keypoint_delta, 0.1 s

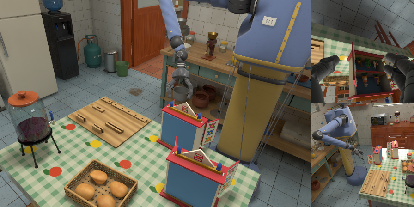R 196 698 1177, -2 81 -58, 96 -15 -25, 104, tips 0 -64 177, 15 63 178, -15 62 178. Base. Camera 880, 3 55 84, 100 -6 0

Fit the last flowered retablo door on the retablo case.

done
